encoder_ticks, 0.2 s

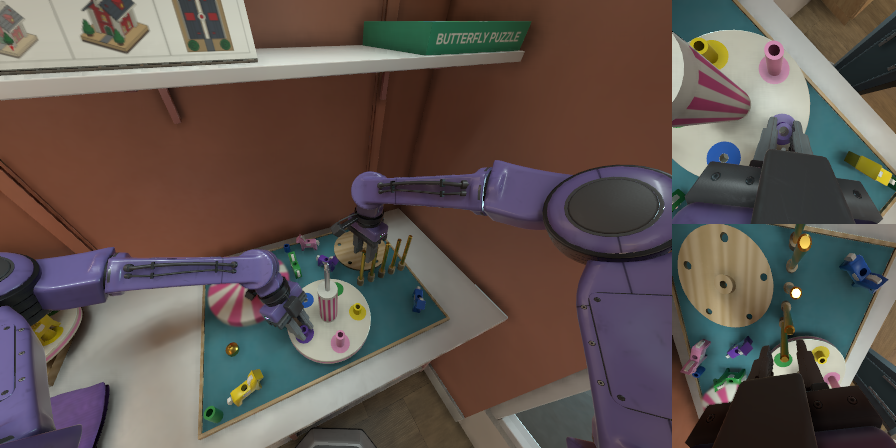R joints 126 10 44 82 -23 -77 115, 548 -69 942, 0 0 -100, -74 -67 0, 35. L joints 107 49 57 120 -45 -62 -49, 370 88 853, -24 -41 -88, -87 49 0, 21. Torso joints 703. Base. Camera 134 2 1426, 74 2 -67, 2 -100 0
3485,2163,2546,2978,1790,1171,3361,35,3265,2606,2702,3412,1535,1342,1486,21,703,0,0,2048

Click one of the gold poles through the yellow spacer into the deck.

3434,2161,2539,2983,1731,1228,3360,35,3263,2604,2700,3411,1531,1345,1485,13,704,0,0,2048
